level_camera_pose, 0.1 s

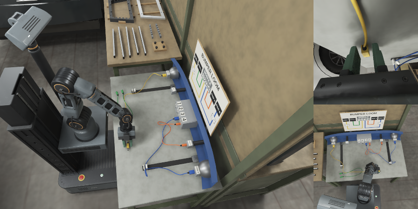R -139 1068 480, 4 89 -45, 99 1 10, 28. Base. Camera 1092, 2 81 58, 100 -3 0
R465767370504589455599501510028 B500500500

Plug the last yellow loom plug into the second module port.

R465769370504589455599501510028
